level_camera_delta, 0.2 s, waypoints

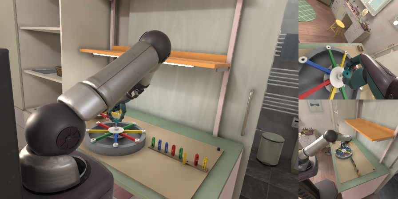R -137 358 908, -2 100 8, -100 -2 -3, 20, tips 15 27 124, 24 62 125, 6 63 125, -10 43 56, -22 42 51. Base. Camera 483, 2 26 97, 100 -8 0

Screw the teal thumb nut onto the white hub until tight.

R499506500499500500485t501520494i499493498m499488495r499499500l501500501
